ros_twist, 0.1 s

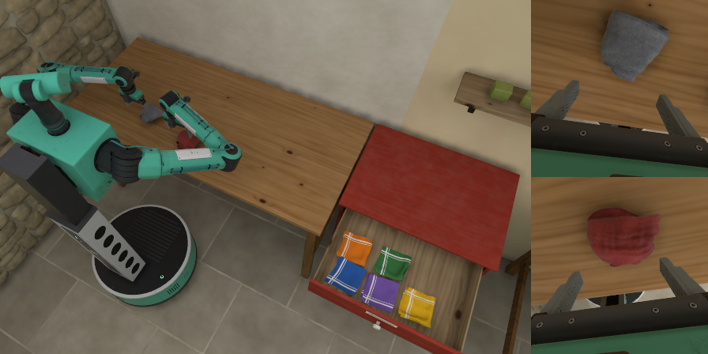R 459 -142 920, -1 0 -100, 1 -100 0, 108. L 489 139 923, 0 0 -100, 0 -100 0, 108. Base. Camera -362 -1086 2385, 45 27 -85, 46 -89 -4

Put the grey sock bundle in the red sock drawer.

right_twist: {linear: {x: 0.000, y: 0.000, z: 0.000}, angular: {x: 0.00, y: 0.00, z: 0.00}}
right_gripper: {position: 0.108}
left_twist: {linear: {x: 0.060, y: -0.013, z: -0.048}, angular: {x: 0.00, y: 0.01, z: -0.26}}
left_gripper: {position: 0.108}
cmd_vel: {linear: {x: 0.000, y: 0.000}, angular: {z: 0.00}}
